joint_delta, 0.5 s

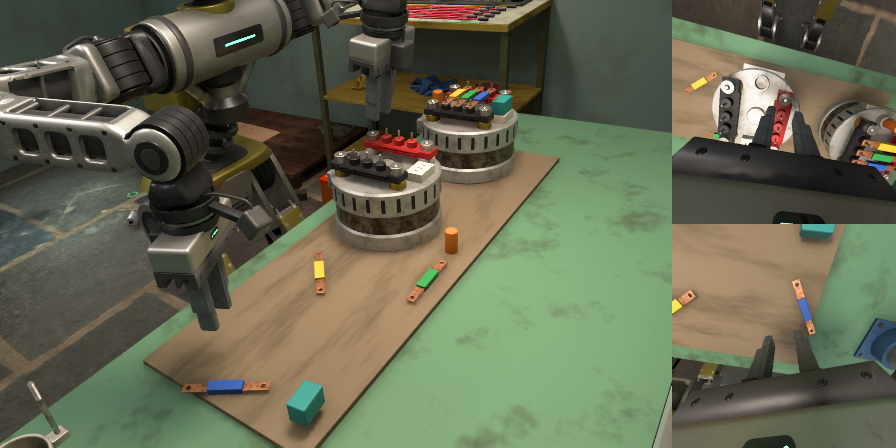R joints 114 69 -117 94 -82 85 -3, 439 -405 935, 0 0 -100, 43 -90 0, 28. L joints 109 15 -93 89 -64 94 75, 397 10 1030, -14 0 -99, -2 100 0, 25. Torso joints 371. Base. Camera 890 -689 1338, -56 64 -52, 79 61 -10

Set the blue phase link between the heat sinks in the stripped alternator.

R416459486377506414325499 L526728498693469514468503
